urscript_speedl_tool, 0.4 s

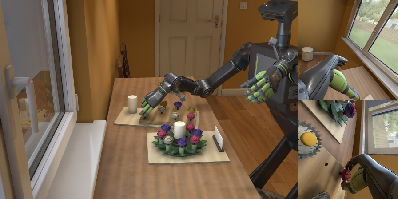R -26 680 1576, -58 77 27, -42 0 -91, 43, tips 15 16 124, 24 72 125, 6 76 125, -10 41 66, -21 39 59. L 344 397 1118, -84 53 7, 12 6 99, 96, tips 15 12 123, 21 -106 124, 4 -106 125, -13 -107 122, -28 -104 102. Base. Camera 1585, 0 36 93, 100 1 0

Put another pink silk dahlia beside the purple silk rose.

speedl(in_tool([0.000, 0.000, 0.000, 0.00, 0.00, 0.00]), a=5) # right
rq_move(195) # right
set_thumb([0.001, 0.027, -0.003]) # right
set_index([-0.002, -0.020, -0.002]) # right
set_middle([0.000, -0.018, -0.004]) # right
set_ring([0.000, 0.000, -0.008]) # right
set_little([0.002, 0.000, -0.008]) # right
speedl(in_tool([0.000, 0.000, 0.000, 0.00, 0.00, 0.00]), a=5) # left
rq_move(0) # left
set_thumb([0.000, 0.000, 0.000]) # left
set_index([0.000, 0.000, 0.000]) # left
set_middle([0.000, 0.000, 0.000]) # left
set_ring([0.000, 0.000, 0.000]) # left
set_little([0.000, 0.000, 0.000]) # left
set_base([0.000, 0.000, 0.000])
